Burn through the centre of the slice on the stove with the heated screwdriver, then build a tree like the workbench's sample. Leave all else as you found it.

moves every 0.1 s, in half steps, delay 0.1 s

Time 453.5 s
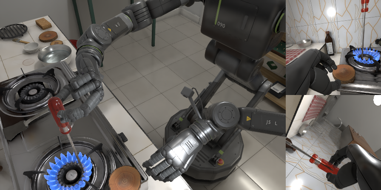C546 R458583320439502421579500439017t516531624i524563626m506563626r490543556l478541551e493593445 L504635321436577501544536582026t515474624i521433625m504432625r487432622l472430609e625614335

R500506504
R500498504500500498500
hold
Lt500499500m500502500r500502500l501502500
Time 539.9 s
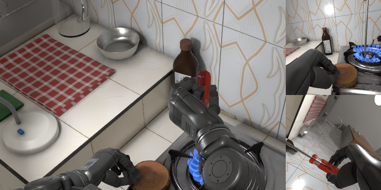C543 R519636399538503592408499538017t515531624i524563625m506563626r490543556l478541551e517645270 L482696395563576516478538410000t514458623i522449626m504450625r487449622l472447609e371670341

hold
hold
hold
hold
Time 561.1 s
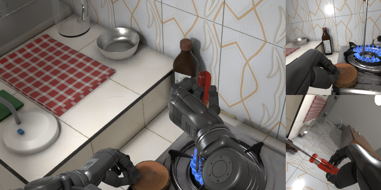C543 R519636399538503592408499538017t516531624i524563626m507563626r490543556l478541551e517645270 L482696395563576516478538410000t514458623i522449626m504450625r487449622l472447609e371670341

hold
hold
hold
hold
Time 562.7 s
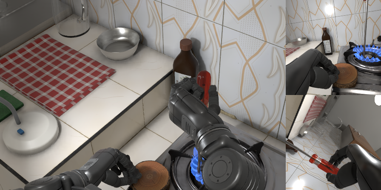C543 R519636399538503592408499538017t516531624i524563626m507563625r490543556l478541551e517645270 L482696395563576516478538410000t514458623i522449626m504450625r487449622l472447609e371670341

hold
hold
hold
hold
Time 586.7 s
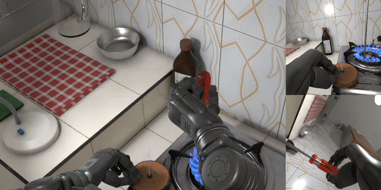C543 R519636399538504592408499538017t516530624i525563626m506563625r490543556l478541551e517644270 L482696395563576516478538410000t514458623i522449626m504450625r487449622l472447609e371670341

hold
hold
hold
hold
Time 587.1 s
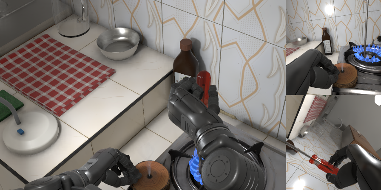C543 R519636399538504592408499538017t516530624i525563626m506563625r490543556l478541551e517644270 L482696395563576516478538410000t514458623i522449626m504450625r487449622l472447609e371670341

hold
hold
hold
Rm500488495
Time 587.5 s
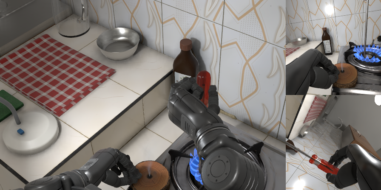C543 R519636399538504592408499538017t516530624i525563626m506563625r490543556l478541551e517644270 L482696395563576516478538410000t514458623i522449626m504450625r487449622l472447609e371670341

hold
Ri497487495
hold
hold
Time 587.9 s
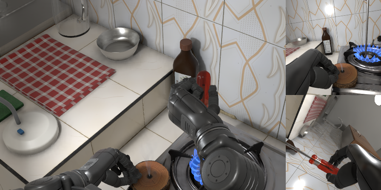C543 R519636399538504592408499538017t516530624i524562625m507563625r490543556l478541551e517644270 L482696395563576516478538410000t514458623i522449626m504450625r487449622l472447609e371670341

hold
hold
hold
hold
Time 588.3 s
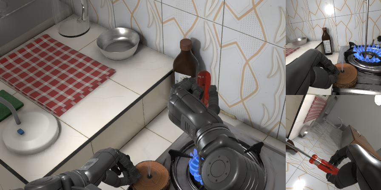C543 R519636399538504592408499538017t516530624i524562625m507563625r490543556l478541551e517644270 L482696395563576516478538410000t514458623i522449626m504450625r487449622l472447609e371670341

hold
hold
hold
hold
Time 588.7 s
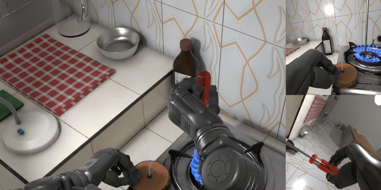C543 R519636399538504592408499538017t516530624i524562625m507563625r490543556l478541551e517644270 L482696395563576516478538410000t514458623i522449626m504450625r487449622l472447609e371670341

hold
hold
hold
hold
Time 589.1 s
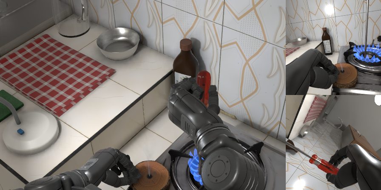C543 R519636399538504592408499538017t516530624i524562625m507563625r490543556l478541551e517644270 L482696395563576516478538410000t514458623i522449626m504450625r487449622l472447609e371670341

hold
hold
hold
hold
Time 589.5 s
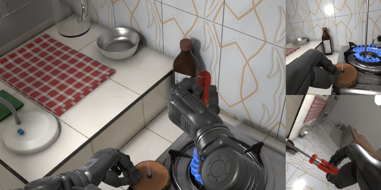C543 R519636399538504592408499538017t516530624i524562625m507563625r490543556l478541551e517644270 L482696395563576516478538410000t514458623i522449626m504450625r487449622l472447609e371670341

hold
hold
hold
hold
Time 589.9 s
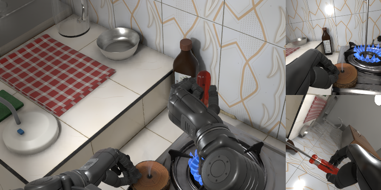C543 R519636399538504592408499538017t516530624i524562625m507563625r490543556l478541551e517644270 L482696395563576516478538410000t514458623i522449626m504450625r487449622l472447609e371670341

hold
hold
hold
Ri498488496
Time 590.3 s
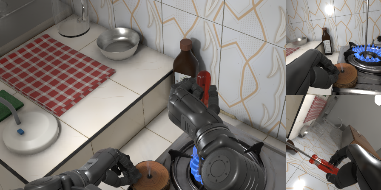C543 R519636399538504592408499538017t516530624i524562625m507563625r490543556l478541551e517644270 L482696395563576516478538410000t514458623i522449626m504450625r487449622l472447609e371670341

hold
hold
hold
hold
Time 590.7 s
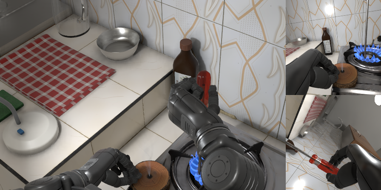C543 R519636399538504592408499538017t516530624i523563625m507563625r490543556l478541551e517644270 L482696395563576516478538410000t514458623i522449626m504450625r487449622l472447609e371670341

hold
hold
hold
hold
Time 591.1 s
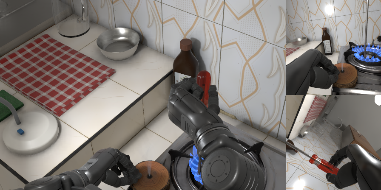C543 R519636399538504592408499538017t516530624i523563625m507563625r490543556l478541551e517644270 L482696395563576516478538410000t514458623i522449626m504450625r487449622l472447609e371670341

hold
hold
hold
hold
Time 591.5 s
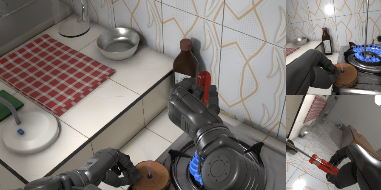C543 R519636399538504592408499538017t516530624i523563625m507563625r490543556l478541551e517644270 L482696395563576516478538410000t514458623i522449626m504450625r487449622l472447609e371670341

hold
hold
hold
hold
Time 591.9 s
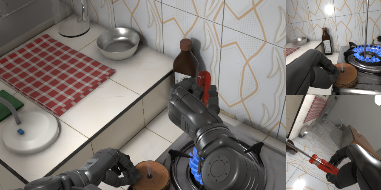C543 R519636399538504592408499538017t516530624i523563625m507563625r490543556l478541551e517644270 L482696395563576516478538410000t514458623i522449626m504450625r487449622l472447609e371670341

hold
hold
hold
hold
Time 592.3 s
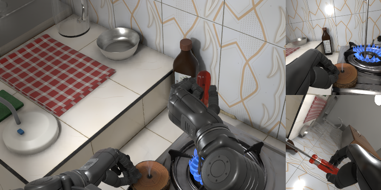C543 R519636399538504592408499538017t516530624i523563625m507563625r490543556l478541551e517644270 L482696395563576516478538410000t514458623i522449626m504450625r487449622l472447609e371670341

hold
hold
hold
hold
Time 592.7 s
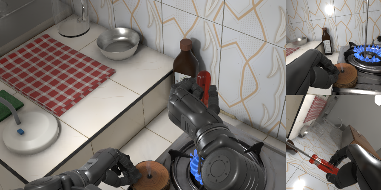C543 R519636399538504592408499538017t516530624i523563625m507563625r490543556l478541551e517644270 L482696395563576516478538410000t514458623i522449626m504450625r487449622l472447609e371670341

hold
hold
hold
hold
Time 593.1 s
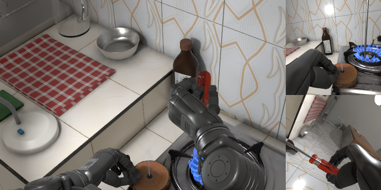C543 R519636399538504592408499538017t516530624i523563625m507563625r490543556l478541551e517644270 L482696395563576516478538410000t514458623i522449626m504450625r487449622l472447609e371670341

hold
Li499503499
hold
hold
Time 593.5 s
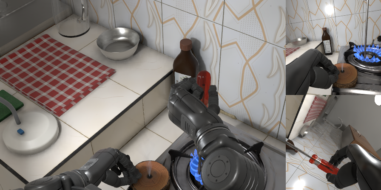C543 R519636399538504592408499538017t516530624i523563625m507563625r490543556l478541551e517644270 L482696395563576516478538410000t514458623i521449626m504450625r487449622l472447609e371670341

hold
hold
hold
hold
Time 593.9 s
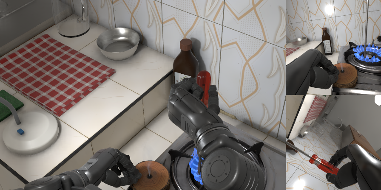C543 R519636399538504592408499538017t516530624i523563625m507563625r490543556l478541551e517644270 L482696395563576516478538410000t514458623i521449626m504450625r487449622l472447609e371670341

Ri499489496
hold
hold
hold
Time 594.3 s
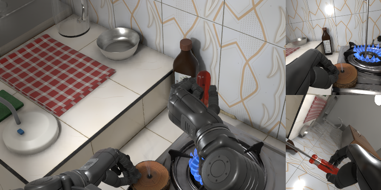C543 R519636399538504592408499538017t516530624i524563625m507563625r490543556l478541551e517644270 L482696395563576516478538410000t514458623i521449626m504450625r487449622l472447609e371670341

hold
hold
hold
hold
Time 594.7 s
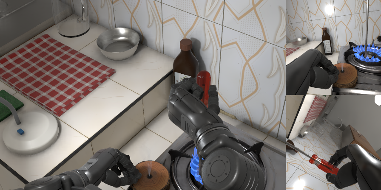C543 R519636399538504592408499538017t516530624i524563625m507563625r490543556l478541551e517644270 L482696395563576516478538410000t514458623i521449626m504450625r487449622l472447609e371670341

hold
hold
hold
hold
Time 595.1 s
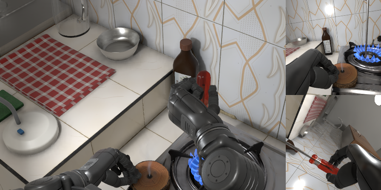C543 R519636399538504592408499538017t516530624i524563625m507563625r490543556l478541551e517644270 L482696395563576516478538410000t514458623i521449626m504450625r487449622l472447609e371670341

hold
hold
hold
hold
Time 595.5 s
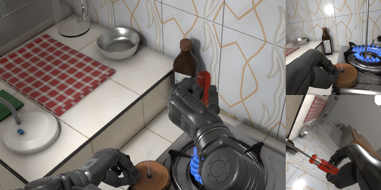C543 R519636399538504592408499538017t516530624i524563625m507563625r490543556l478541551e517644270 L482696395563576516478538410000t514458623i521449626m504450625r487449622l472447609e371670341

Li500502499
hold
hold
hold
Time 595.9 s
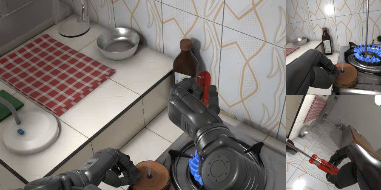C543 R519636399538504592408499538017t516530624i524563625m507563625r490543556l478541551e517644270 L482696395563576516478538410000t514458623i522449626m504450625r487449622l472447609e371670341

hold
hold
hold
hold
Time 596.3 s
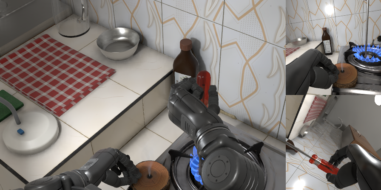C543 R519636399538504592408499538017t516530624i524563625m507563625r490543556l478541551e517644270 L482696395563576516478538410000t514458623i522449626m504450625r487449622l472447609e371670341

Li500503499
hold
hold
hold
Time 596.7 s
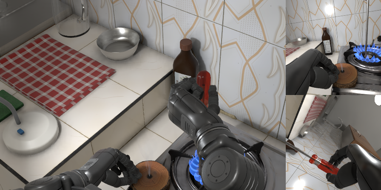C543 R519636399538504592408499538017t516530624i524563625m507563625r490543556l478541551e517644270 L482696395563576516478538410000t514458623i522449626m504450625r487449622l472447609e371670341

hold
hold
hold
hold
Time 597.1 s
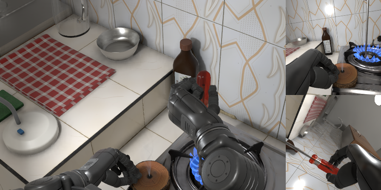C543 R519636399538504592408499538017t516530624i524563625m507563625r490543556l478541551e517644270 L482696395563576516478538410000t514458623i522449626m504450625r487449622l472447609e371670341

Li499503499
hold
hold
hold
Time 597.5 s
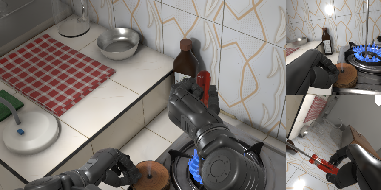C543 R519636399538504592408499538017t516530624i524563625m507563625r490543556l478541551e517644270 L482696395563576516478538410000t514458623i522449626m504450625r487449622l472447609e371670341

hold
hold
hold
hold
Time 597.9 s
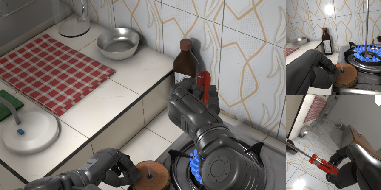C543 R519636399538504592408499538017t516530624i524563625m507563625r490543556l478541551e517644270 L482696395563576516478538410000t514458623i522449626m504450625r487449622l472447609e371670341

hold
hold
hold
hold
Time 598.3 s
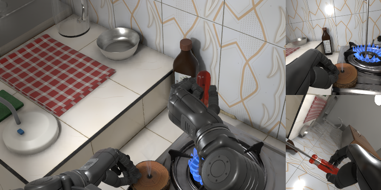C543 R519636399538504592408499538017t516530624i524563625m507563625r490543556l478541551e517644270 L482696395563576516478538410000t514458623i522449626m504450625r487449622l472447609e371670341

hold
hold
hold
hold
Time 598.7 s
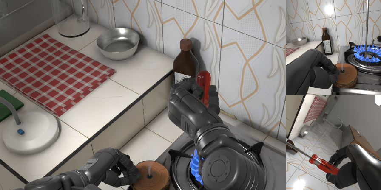C543 R519636399538504592408499538017t516530624i524563625m507563625r490543556l478541551e517644270 L482696395563576516478538410000t514458623i522449626m504450625r487449622l472447609e371670341

hold
hold
hold
hold
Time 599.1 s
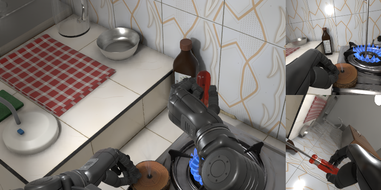C543 R519636399538504592408499538017t516530624i524563625m507563625r490543556l478541551e517644270 L482696395563576516478538410000t514458623i522449626m504450625r487449622l472447609e371670341

hold
hold
hold
hold
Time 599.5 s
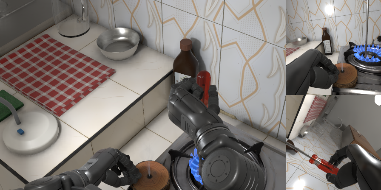C543 R519636399538504592408499538017t516530624i524563625m507563625r490543556l478541551e517644270 L482696395563576516478538410000t514458623i522449626m504450625r487449622l472447609e371670341

hold
hold
hold
hold
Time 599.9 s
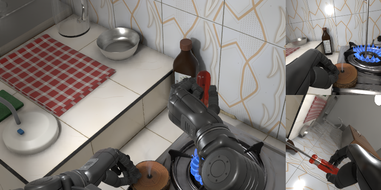C543 R519636399538504592408499538017t516530624i524563625m507563625r490543556l478541551e517644270 L482696395563576516478538410000t514458623i522449626m504450625r487449622l472447609e371670341

hold
hold
hold
hold
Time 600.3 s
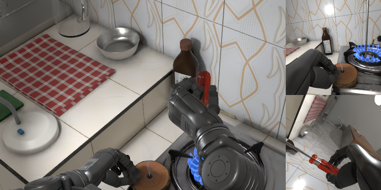C543 R519636399538504592408499538017t516530624i524563625m507563625r490543556l478541551e517644270 L482696395563576516478538410000t514458623i522449626m504450625r487449622l472447609e371670341

hold
Rt503526490i498490497m498487494
hold
hold
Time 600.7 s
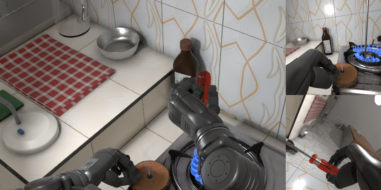C543 R519636399538504592408499538017t516530624i524563625m506563625r490543556l478541551e517644270 L482696395563576516478538410000t514458623i522449626m504450625r487449622l472447609e371670341

hold
Ri499488496m500488495
hold
hold
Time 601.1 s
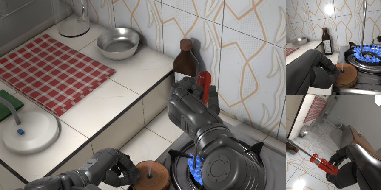C543 R519636399538504592408499538017t516531624i524563626m505563625r490543556l478541551e517644270 L482696395563576516478538410000t514458623i522449626m504450625r487449622l472447609e371670341

hold
hold
hold
hold
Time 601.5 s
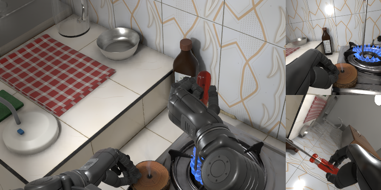C543 R519636399538504592408499538017t516531624i525563626m505563625r490543556l478541551e517644270 L482696395563576516478538410000t514458623i522449626m504450625r487449622l472447609e371670341

Rt501525491
hold
Li500502499
hold
